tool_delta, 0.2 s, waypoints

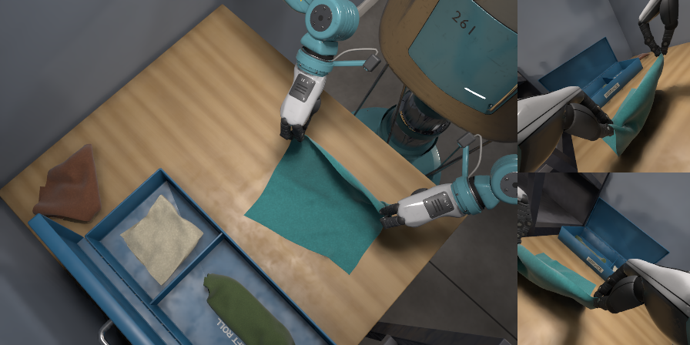R 83 773 314, 4 98 -18, -59 -12 -80, 0, tips 14 40 125, 21 50 125, 5 47 125. L 250 806 168, -30 95 7, 86 24 46, 0, tips 13 -39 125, 20 -50 125, 4 -49 126. Base. Camera 1773, 1 96 29, 100 -1 0

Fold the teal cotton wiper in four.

R502499491504500500500t502516494i499489496m500496498 L499500500t503479493i500512495m500507496 B500500500
